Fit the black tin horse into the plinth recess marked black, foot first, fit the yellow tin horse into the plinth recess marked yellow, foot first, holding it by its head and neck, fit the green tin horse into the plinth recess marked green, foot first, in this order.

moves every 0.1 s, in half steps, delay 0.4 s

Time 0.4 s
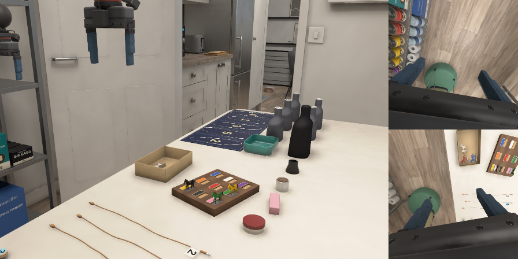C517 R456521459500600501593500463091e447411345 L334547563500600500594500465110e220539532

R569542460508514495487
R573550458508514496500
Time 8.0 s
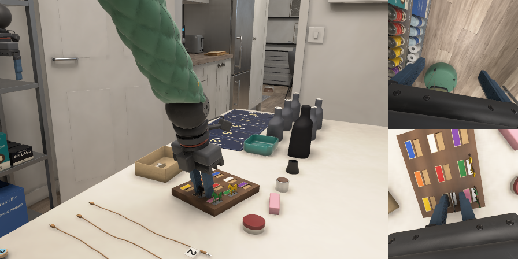C517 R512591426518597518571500429024e452442347 L334547563500600500594500465110e220539532

R546464497
R552478497
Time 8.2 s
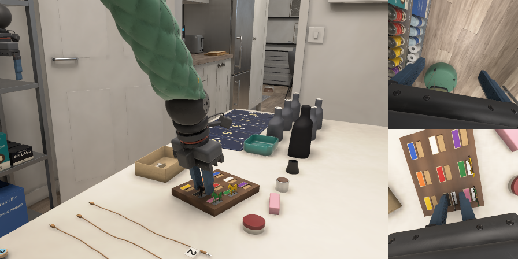C517 R513588426518597518571500429024e452440347 L334547563500600500594500465110e220539532

R546492497
R532498498
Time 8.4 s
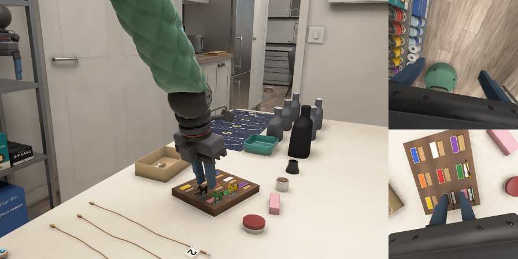C517 R514584426518597518571500429024e452438346 L334547563500600500594500465110e220539532

R518500497
hold
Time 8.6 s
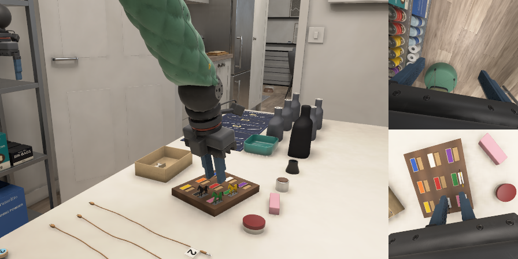C517 R520581425518597518571500429024e452437346 L333547563500600500594500465110e220539532

R498496498
hold
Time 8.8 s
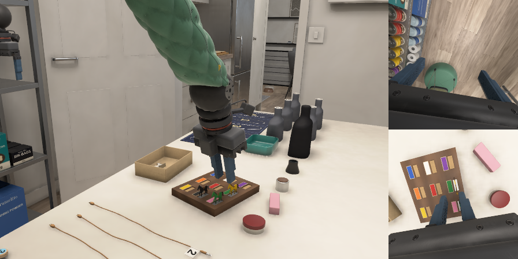C517 R525581425518597518571500429024e452439347 L334547563500600500594500465110e220539532

hold
R500504500
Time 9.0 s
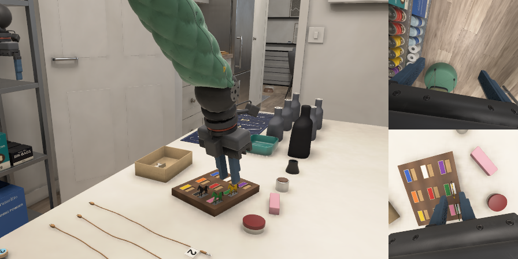C517 R527582425518597518571500429024e452441347 L334547563500600500594500465110e220539532

R500512500
R500518500
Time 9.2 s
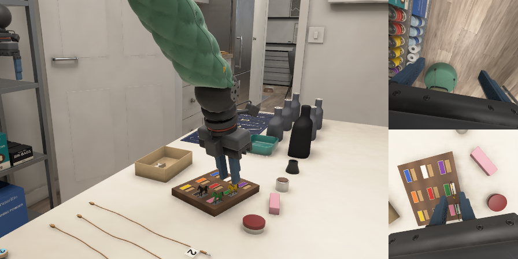C517 R527582425518597518571500429024e452441347 L334547563500600500594500465110e220539532

R498518500500500500492
R498510500
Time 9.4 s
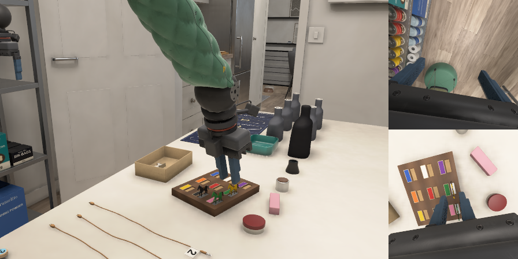C517 R527582425518597518571500429024e452441347 L333547563500600500594500465110e220539532

R496502498
hold
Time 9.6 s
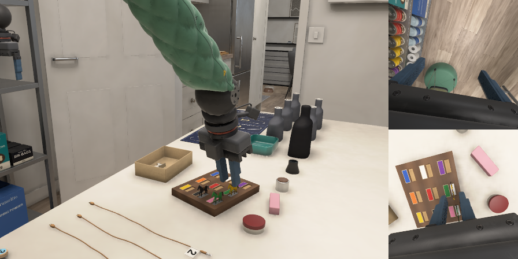C517 R527583425518597518571500429024e453443347 L334547563500600500594500465110e220539532

hold
R498496500
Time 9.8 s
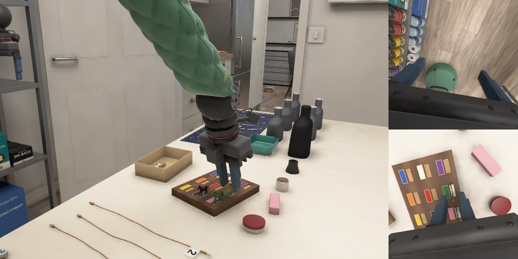C517 R527586425518597518571500429016e453445347 L334547563500600500594500465110e220539532

R498496500500500498484
hold
